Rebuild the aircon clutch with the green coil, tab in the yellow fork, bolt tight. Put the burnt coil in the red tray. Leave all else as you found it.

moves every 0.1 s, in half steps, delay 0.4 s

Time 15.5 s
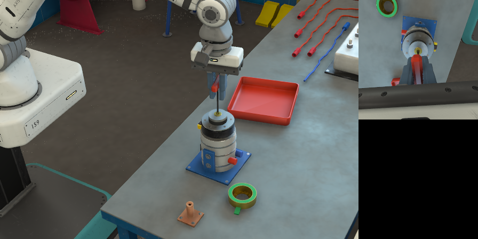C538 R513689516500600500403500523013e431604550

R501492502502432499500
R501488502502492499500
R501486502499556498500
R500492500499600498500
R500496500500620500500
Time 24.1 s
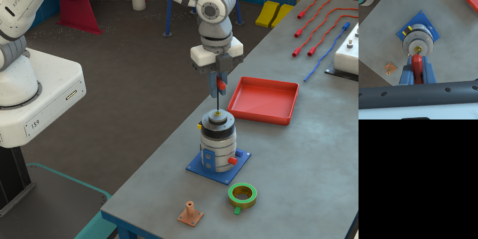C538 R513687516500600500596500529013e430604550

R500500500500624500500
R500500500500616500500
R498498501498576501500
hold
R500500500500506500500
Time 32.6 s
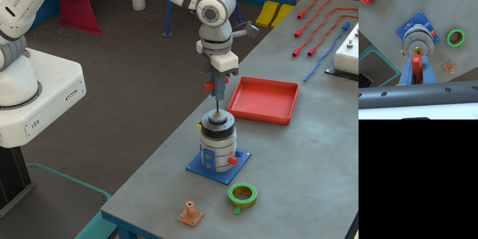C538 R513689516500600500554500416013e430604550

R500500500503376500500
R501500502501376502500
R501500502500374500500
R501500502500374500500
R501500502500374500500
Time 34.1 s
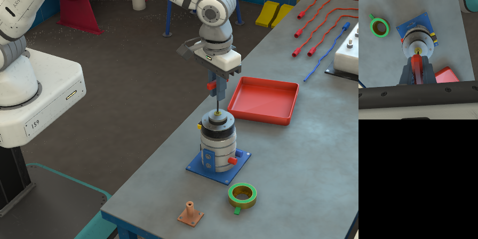C538 R513689516500600500430500571013e431604550

R500500500500376500500
R500500500500384500500
R500500500500424500500
R500500500500468500500
hold
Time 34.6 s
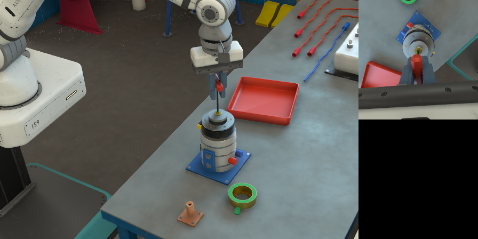C538 R513689516500600500405500468013e430604550

hold
R500486500500502500500
R498470497500504500500
R490456480500516500500
R481456454500532500500
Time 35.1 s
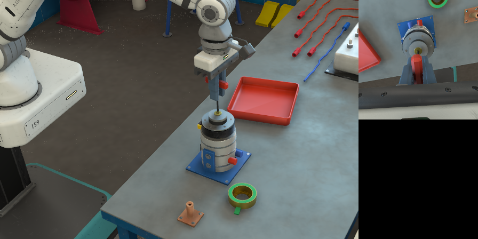C538 R513689516500600500437500422013e430604550

R467480420500554500500
R455508394500572500500
R450536383500584500500
R452552386500590500500
R455568394498594501500
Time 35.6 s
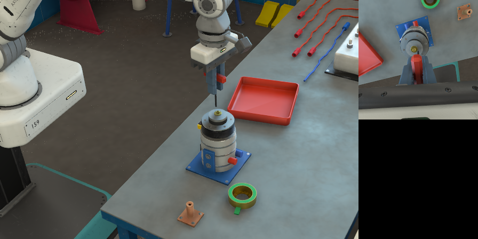C538 R511681512500600500428500430013e428602549

R459580401498592501500
R463596418498586501500
R471606434497576500500
R483600460497554500500
R492582483500532500500
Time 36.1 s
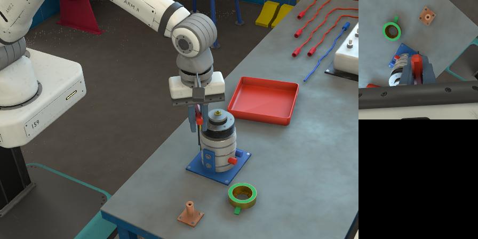C538 R499691484500600501400500497013e426607535

R498566497500514500500
R500560500
R500554503
R500544503
R500528500
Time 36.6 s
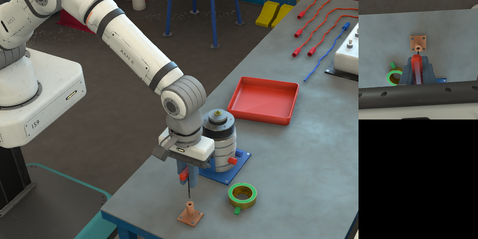C538 R493715469500600500415500552013e429618524

R500510500500500500532
R500502500
hold
hold
hold
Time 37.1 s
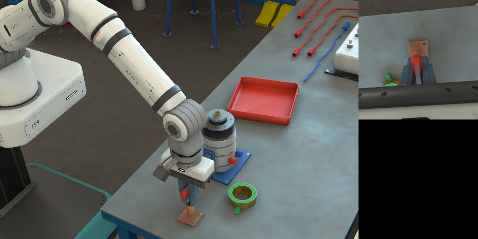C538 R493728469500600500416500554013e432623522

hold
hold
hold
hold
hold
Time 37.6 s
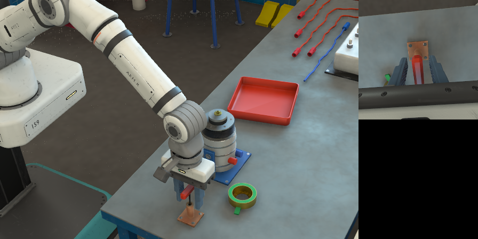C538 R493729469500600500416500554043e432623521

R500472500500500500520
R500442500
R501412504
R505402514
R517400540
R530406570
R541418594500500500500
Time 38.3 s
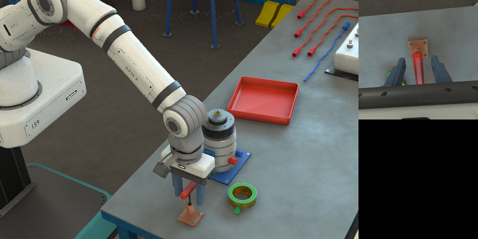C538 R493723469500600500416500554051e431621522

R543432605
R547450612
R549466616
R547492617
R543514605
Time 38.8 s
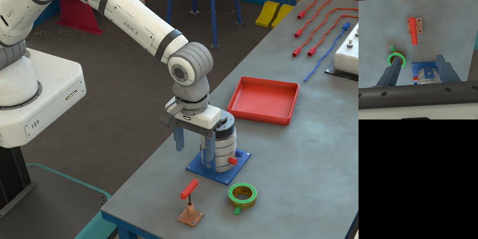C538 R499699482500600500416500554065e428609533

R529542573
R515560536
R504558512
R502542503500500500460
R500522500499500498460
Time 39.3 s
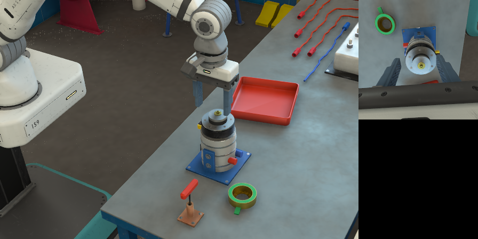C538 R511693511500600500416500554065e431605548

R499508498499500498460
hold
hold
hold
hold
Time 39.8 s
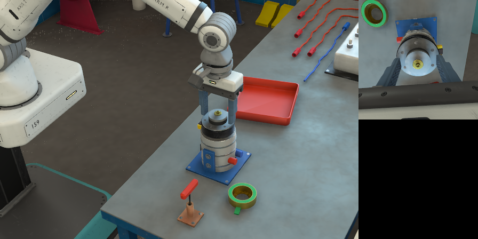C538 R513705516500600500416500554065e435608549

R500500500500500500460
R500500500500500500460
R500500500500500500460
R500500500500500500490
R500500500500500500490
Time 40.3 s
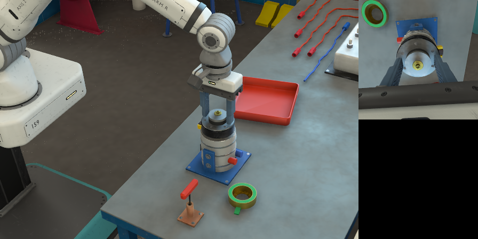C538 R513705516500600499416501554052e434608549

R500500500500500500490
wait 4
R500488500
R500474500
R500456500
R494448499
R481446492
R464452485
